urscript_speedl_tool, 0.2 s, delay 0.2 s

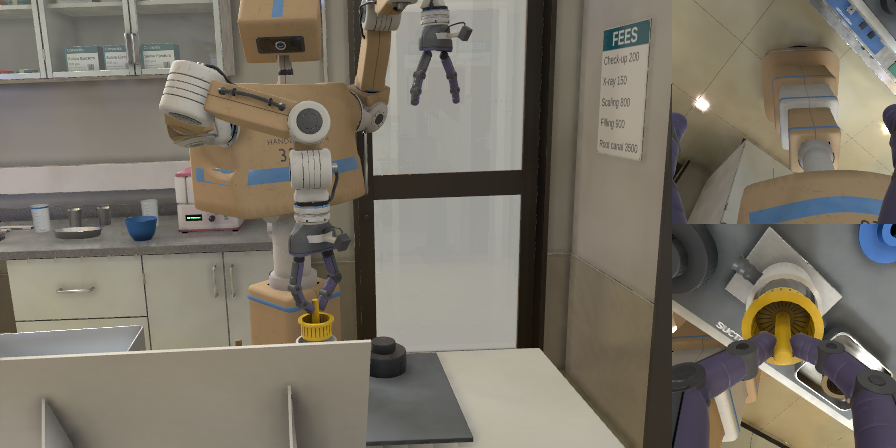R -48 343 971, -1 100 1, -77 0 -63, 6, tips 0 -12 145, 0 10 146. L 215 2 1294, 1 100 -2, -71 0 -71, 126, tips 0 75 146, 0 -74 147. Base. Camera 496, -1 20 98, 100 3 0

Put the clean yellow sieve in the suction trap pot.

speedl(in_tool([-0.001, -0.002, 0.072, 0.00, 0.00, 0.00]), a=5) # right
rq_move(255) # right
set_thumb([0.000, 0.000, 0.000]) # right
set_index([0.000, 0.000, 0.000]) # right
speedl(in_tool([0.000, 0.000, 0.000, 0.00, 0.00, 0.00]), a=5) # left
rq_move(0) # left
set_thumb([0.000, 0.000, 0.000]) # left
set_index([0.000, 0.000, 0.000]) # left
set_base([0.000, 0.000, 0.00])
